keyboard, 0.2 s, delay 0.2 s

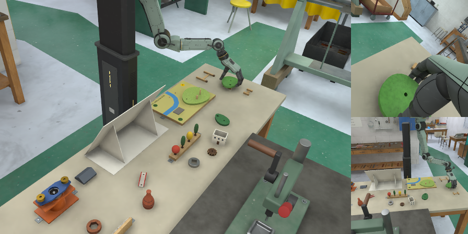R 446 1084 1795, 1 100 0, 91 -1 -42, 103, tips 18 -8 149, 27 114 150, 5 112 150, -16 108 145. Base. Camera 1121, 5 62 78, 100 -8 0

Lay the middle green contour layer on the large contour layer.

> a21 r13 s17 e1 x15
